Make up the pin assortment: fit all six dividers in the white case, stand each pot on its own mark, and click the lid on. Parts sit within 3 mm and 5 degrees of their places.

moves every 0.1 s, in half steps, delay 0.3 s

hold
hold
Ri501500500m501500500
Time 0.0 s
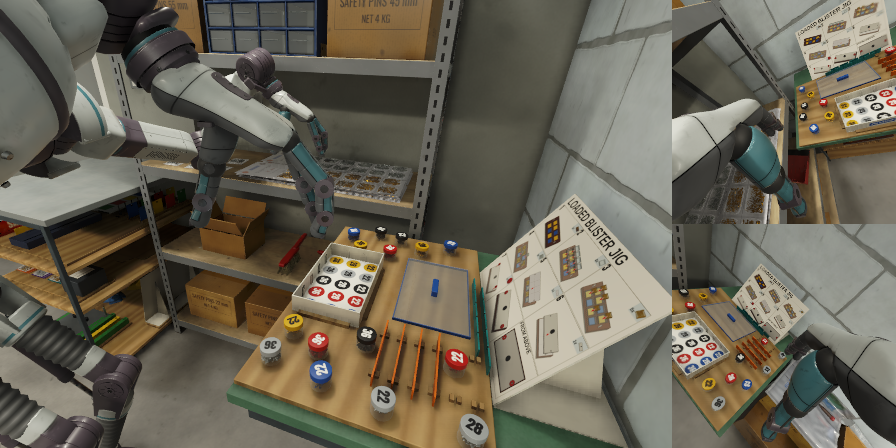C526 R479543337499600499600501502119t521486652i530630654m506630655e409536242 L473558492500600499400500498119t521514652i530370654m506370654e378576549

Ri503500500m502500500
Rm503500500
Ri503501500
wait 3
Ri500497501 L496504500501500503500
R508500497t500503501i500494501m500496500 L474526498505502512500e467462526
R515500496t500507501i500491501m500493500 L451552496509506522500e439428546
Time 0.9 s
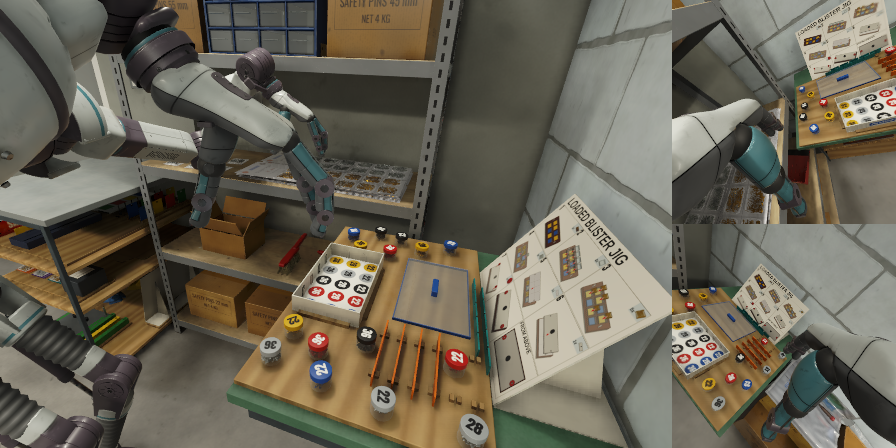C526 R479543337499600499600501502119t521486652i534630654m509630655e409536242 L473558492500600499400500498119t521514652i530370654m506370654e378576549

Rt500510501i500490500m500490500 L434566494508508529500e440436539
Rt500511501i500490500m500489500 L428568491506510532500e457464523
Rt500510500i500490500m500489500 L429566489504512533500e464462518
R503500499t500511500i500489500m500489500 L429560489501514534500e464464518
Rt500511500i500489500m500489500 L428554488499516533500e472476511
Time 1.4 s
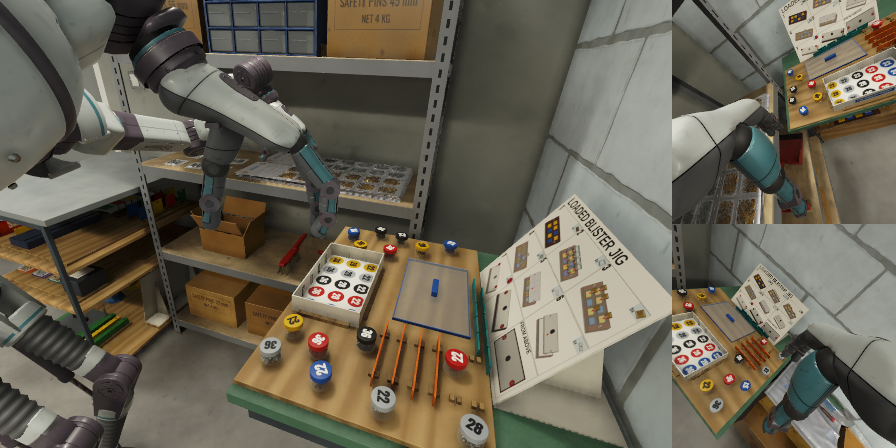C526 R481543337499600499600501502105t522495653i534619655m509622654e409537242 L463568492485599505401485502119t521514652i530370654m506370654e370566555

Rt500511500i500489500m500489500 L427550486497516532500
Rt500511500i500489500m500489500 L429544485496516531500
Rt500510500i500489500m500489500 L430540483493518532500
Rt500509500i500489500m500489500 L433534482489518530500
Rt500509500i500489500m500488500 L434530480489518530500
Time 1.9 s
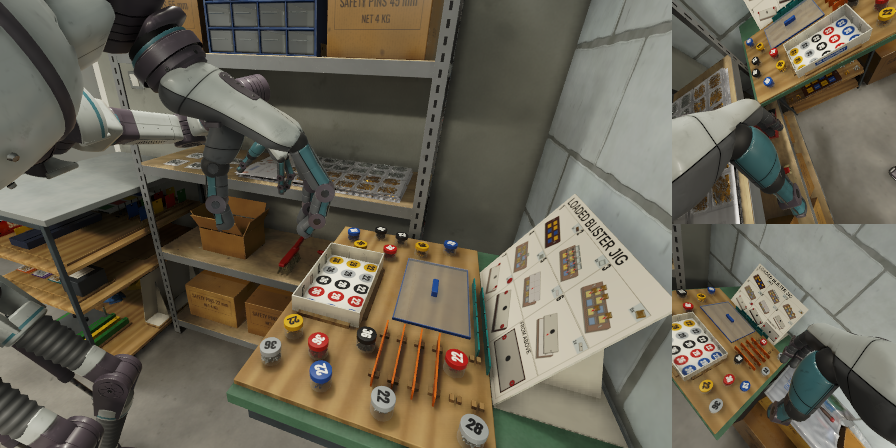C526 R481543337499600499600501502072t521511653i534602655m509605655e409536242 L444582489459591511410458514119t521514652i530370654m506370654e362560559

Rt500509500i500489500m500488500 L436526481488518528500
Rt500510500i500489500m500488500 L436522479487520527500
Rt500510500i500489500m500489500 L441516479483520525500
Rt500511500i500494500m500495500 L442514478480518526500
Rt500511500i500495500m500495500 L445510477481518524500
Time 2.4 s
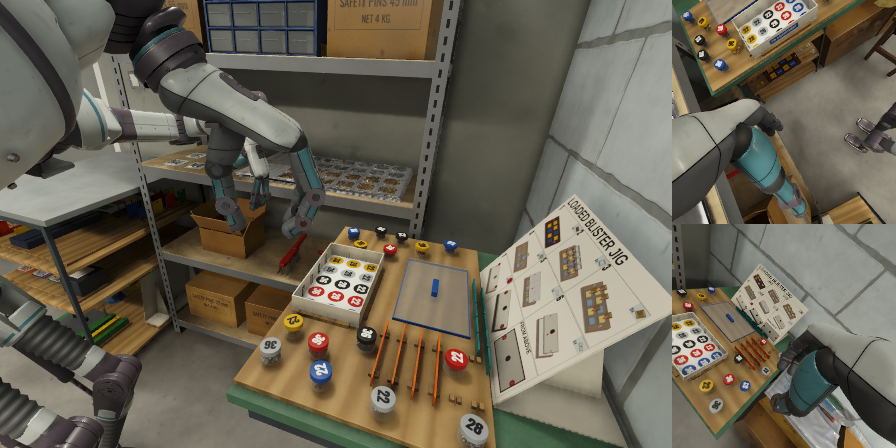C526 R481543337499600499600501502040t521525653i534585655m509587655e409536242 L426590485440579513427439531119t521514652i530370654m506370654e357559560

Rt500503499i500496499m500497499 L451506478482518522500
Rt501513496i499491497m500490497 L470502485487512513500
Rt500502500i500500499m500498500 L487500494
Rt500506499i499499500m500499500
Rt501512497i499496499m500497498
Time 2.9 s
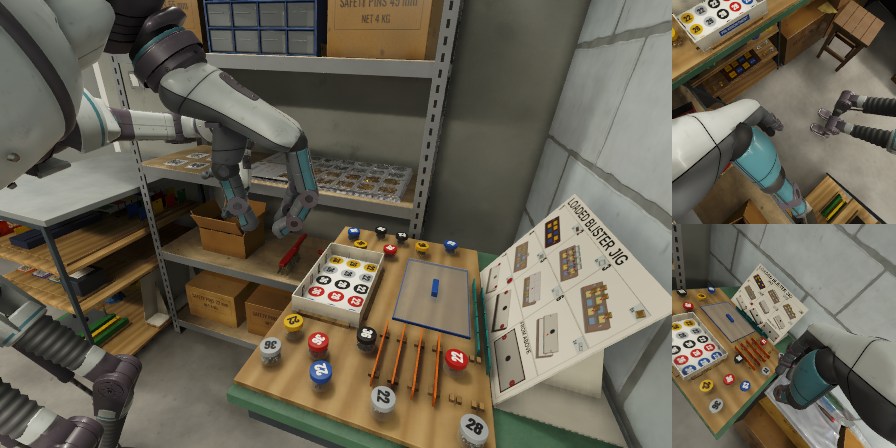C526 R481543337499600499600501502017t522538653i534574654m509577654e409536242 L411592480427567513447433551119t521514652i530370654m506370654e354559561

Rt499498501i500502501m500502501
Rt499495502
R501502503502500501500
R500504509506502501500
R499508515512502504500
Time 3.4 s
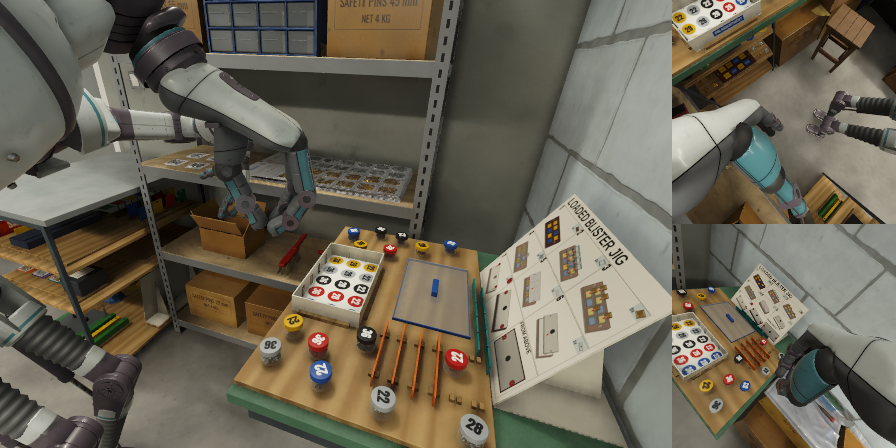C526 R481543337499600499600501502005t522547652i533571653m509573653e409536242 L411592479427567513448433553119t521514652i530370654m506370654e353558561

R499510520515504505500e498502499
R500512527519506507500e497504496
R499512533525506508500e496504498
R496512538530508511500e496510498
R496514543533510514500e498512499 L500500500499500502500
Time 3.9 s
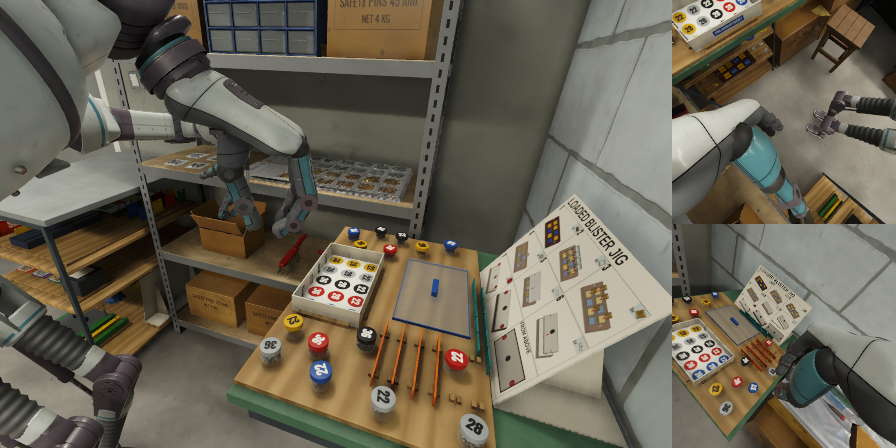C526 R481545340497600508600503500014t521541653i533575654m509576655e409537242 L411592479427567513448433553119t521514652i530370654m506370654e353558561

R496514549538512517500e496510498
R496512554541514521500e496508498
R493508555547518523500e495516497
R494502557549520527500e495514497 L500500500
R494500557553522533500e495518497
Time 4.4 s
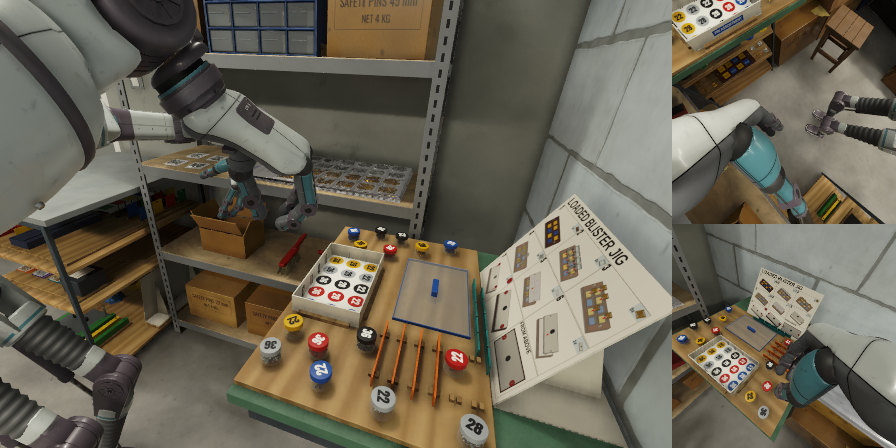C526 R480548352488593535599515494014t521541653i533575654m509576655e409539242 L411592479426567512448433553119t521514652i530370654m506370654e353559561

R496494556555524537500e493516496
R499492555559528543500e493522496
R503484553561532548500e491518496
R508478547563534554500e491518496
R516474539563534558500e491518496
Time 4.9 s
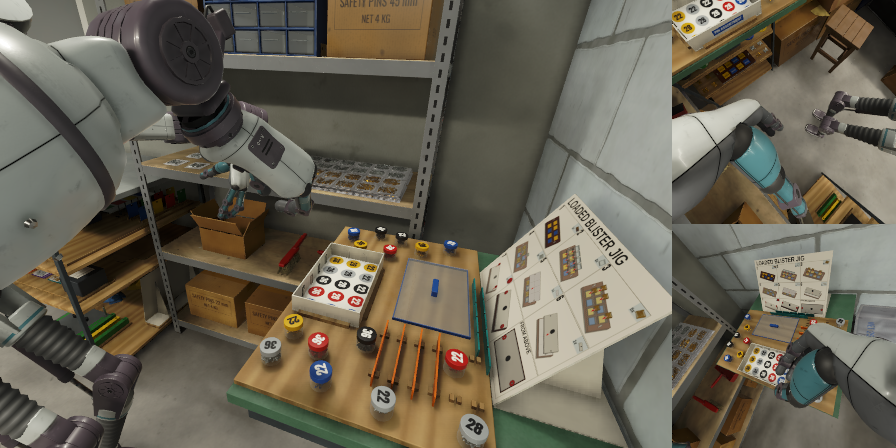C526 R478547369478564574589544489014t521541653i533575654m509576655e408543241 L411592479426567512448433553119t521514652i530370654m506370654e353559561

R522474531564536563500e489522495
R531470522564538568500e489520495
R541472512566538573500e487522494
R551474501566538578500e489522495
R558480491566538582500e487522494
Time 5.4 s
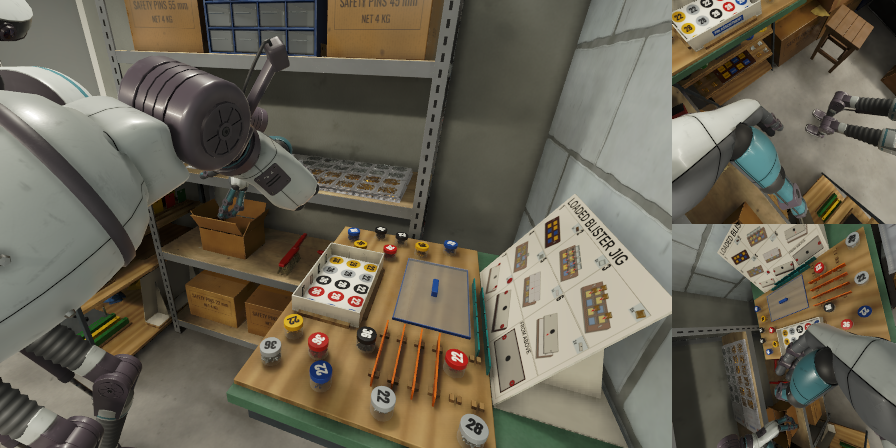C526 R482538380488505599555584502014t521541653i533575654m509576655e406548241 L411591479426567512448433553119t521514652i530370654m506370654e353559561

R565486481568538583500e490522497
R575488470572536585500e492522498
R583492463574536584500e496524503
R590492458577536583500
R592494454579536580500
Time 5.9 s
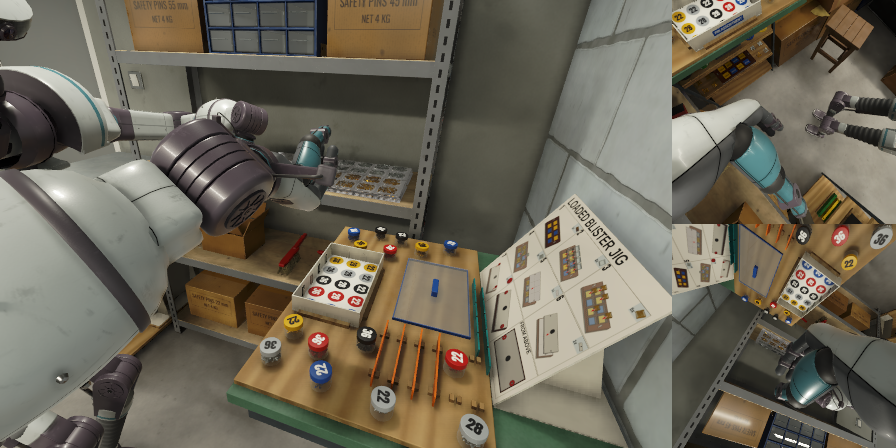C526 R499530378536456583500588547014t521541653i533575654m509576655e404553240 L411591479426567512448433553119t521514652i530370654m506370654e353559561

R593502448579534575500
R589512444579532571500
R584524439580532569500
R578536438580532564500e513524515
R572540437576534558500e513518513
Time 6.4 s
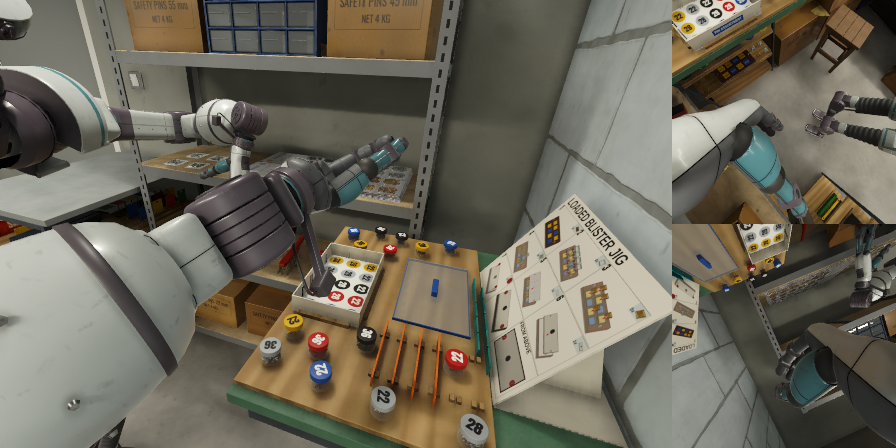C526 R523529364586460531479528594014t521541653i533575654m509576655e405557241 L411592479426567512448433553119t521514652i530370654m506370654e353558561

R563546440574534553500e516518517
R555552443570534548500e516518517
R548556444567534545500e514518516
R540562446564534541500e513518515
R532562449562534538500e513516518
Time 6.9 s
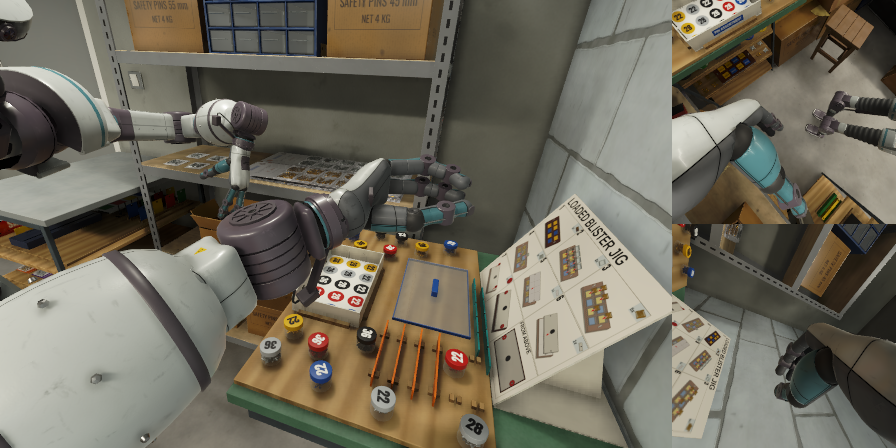C526 R542541346599504491510458590014t521541653i533575654m509576655e408563245 L411592479426567512448433553119t521514652i530370654m506370654e353559561

R523564453557534533500e511516514
R517566457554534531500e513514515
R511566461548534529500e513514515
R506562465546532525500e513512515
R502560470540532522500e511512514
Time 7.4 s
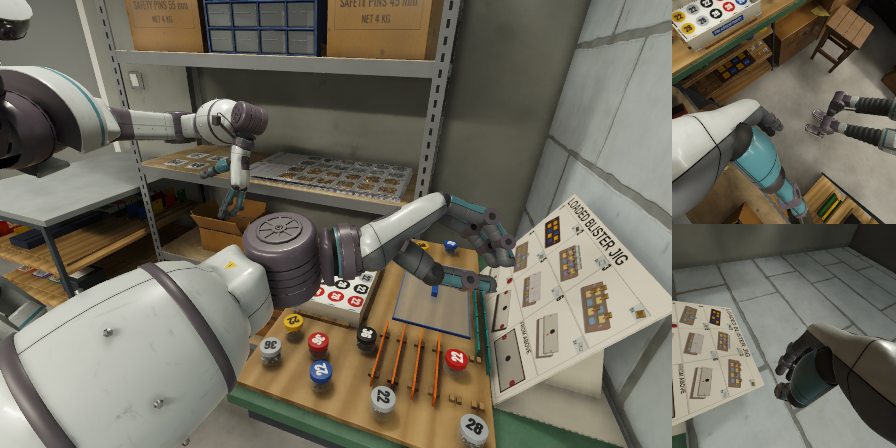C526 R550558332586545477550428548014t521541653i533575654m509576655e411567249 L411592479426567512448433553119t521514652i530370654m506370654e353559561

R498556472537530521500e511510514
R496548476531528518500e510508512
R493546479528526516500e508508511
R493540483522522513500e508508511
R492534485519520512500e505506507
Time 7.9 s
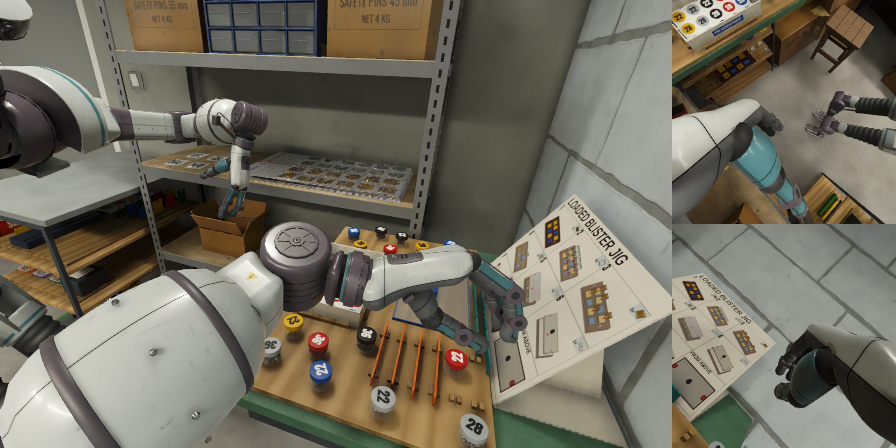C526 R550575323568570478572431504014t521541653i533575654m509576655e413570252 L411591479426567512448433553119t521514652i530370654m506370654e353559561

R492530489515518510500e507504508
R493522492512514508500e507502508
R495516493508510506500e504502504
R496512494504508504500e503502504
hold
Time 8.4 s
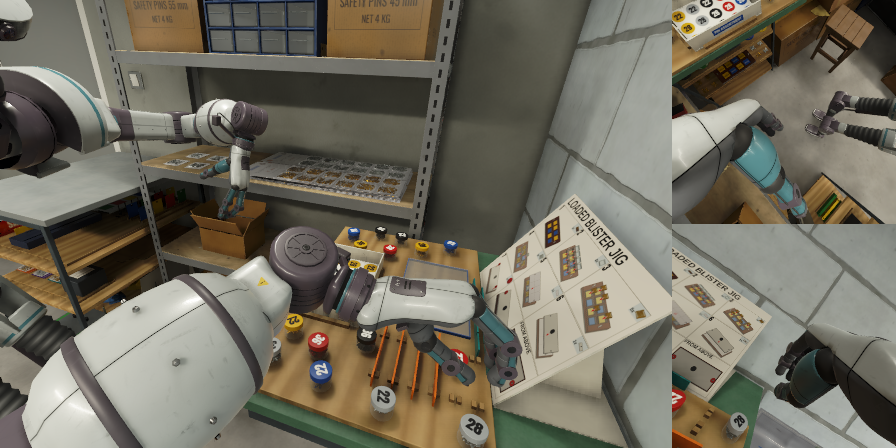C526 R548585320557580481577440478014t521541653i533575654m509576655e415572254 L411591479426567512448433553119t521514652i530370654m506370654e353559561

R500500500
R500502500500500500500
hold
hold
hold
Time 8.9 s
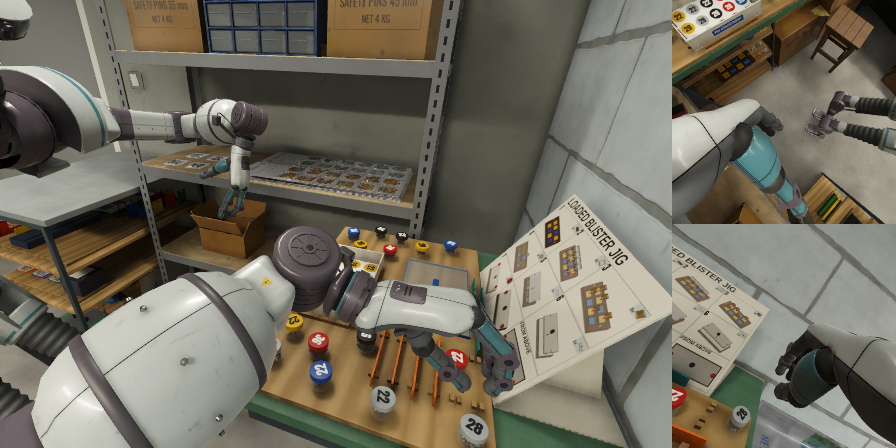C526 R547587319554582481577443473014t521541653i533575654m509576655e416572255 L411592479426567512448433553119t521514652i530370654m506370654e353559561

B502503500
B505509500
B509517500
L504504506500500500500 B512524500
L504504506 B515529500
B518533500
B519536500
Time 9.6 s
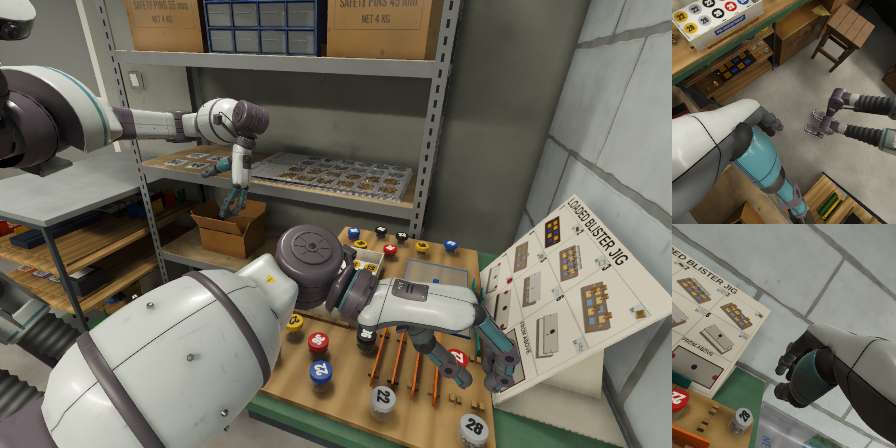C526 R548587321554582481577442473014t521541653i533575654m509576655e417572258 L412591482427567513448433553119t521514652i530370654m506370654e355559564

B520537500
B520537500
B519535500
B517533500
B515528500
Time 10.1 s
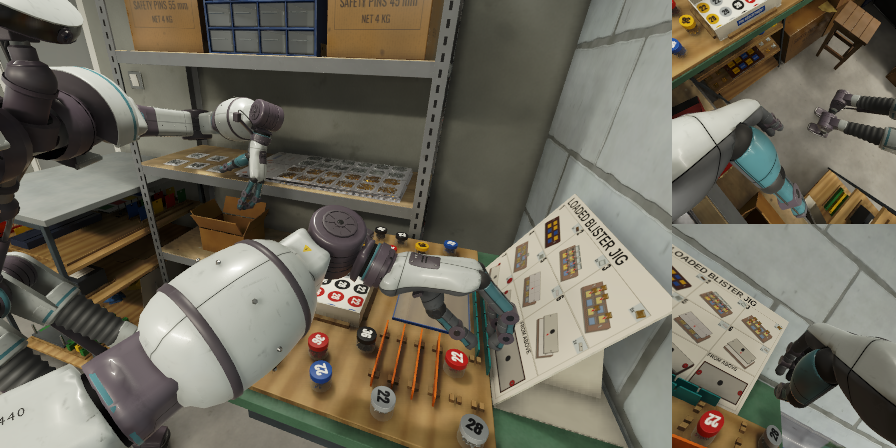C526 R557587338554582481577442473014t521541653i533575654m509576655e425572274 L421592499427567513448433553119t521514652i530370654m506370654e363559580

B512523500
B509516500
B505509500
hold
hold
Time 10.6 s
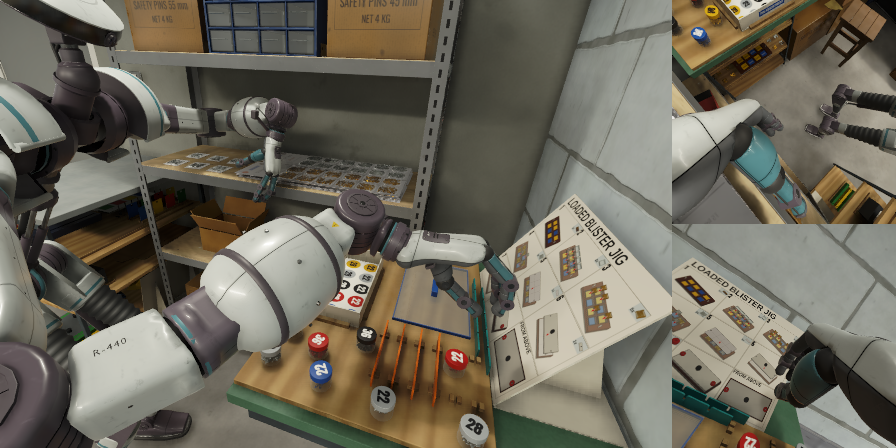C526 R565587355554582481577442473014t521541653i533575654m509576655e434572290 L429592516426567512448433553119t521514652i530370654m506370654e371559596

hold
hold
hold
R508520502
R516542499
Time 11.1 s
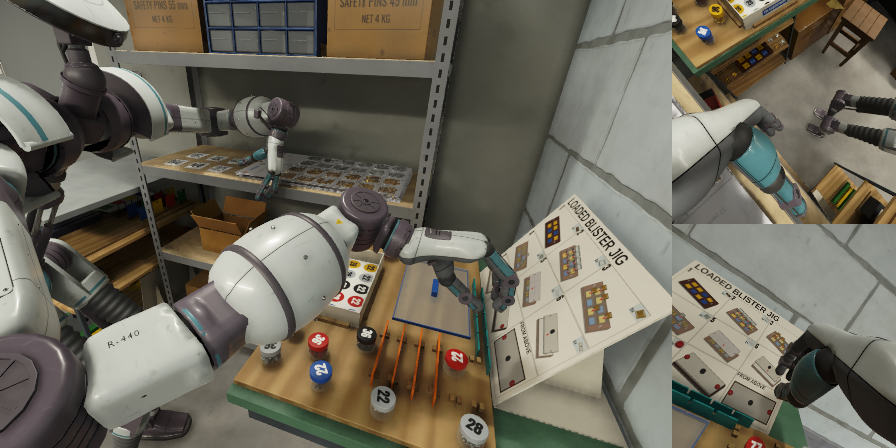C526 R566587356554582481577442473014t521541653i533575654m509576655e435572292 L430591517426567513448433553119t521514652i530370654m506370654e373559598

R523568498
R528578498e504524515
R527584500499498502500
R525574499
R515566501
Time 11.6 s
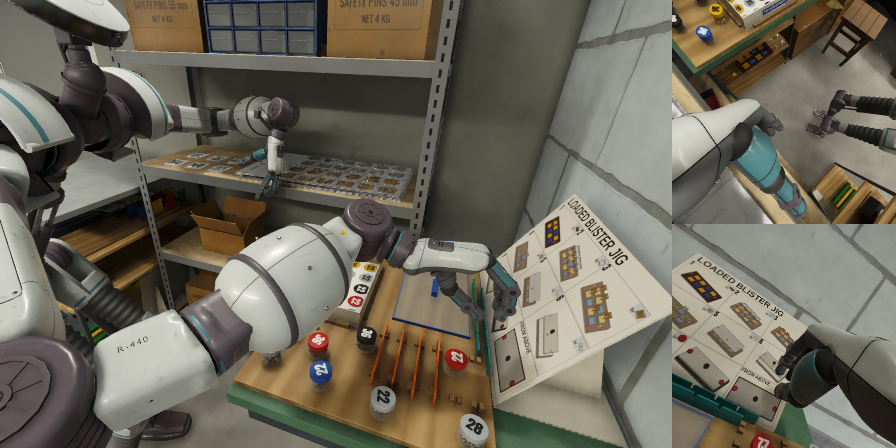C526 R569594356554582481577443473014t521541653i533575654m509576655e435575294 L430592517427567513448433553119t521514652i530370654m506370654e373559598

R509556500
R504544500
R503534499
R500518500
R500506500
